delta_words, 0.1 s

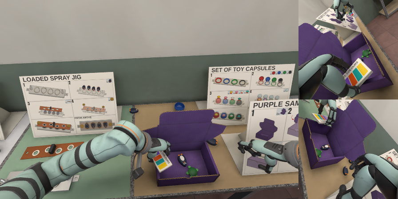R 317 454 206, -2 100 3, -55 -3 84, 28, tips 13 11 91, 13 67 92, 5 37 62. L 26 493 236, 1 100 1, -90 1 -44, 47, tips 13 -12 104, 18 -73 107, 3 -71 106. Base. Camera 1408, -1 67 74, 100 2 0

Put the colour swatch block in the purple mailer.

R right 0 close 1t499500500i500500500m500500500 L right 35 down 9 tipaway 0 close 15t499486498i500501500m501513498 B500500500
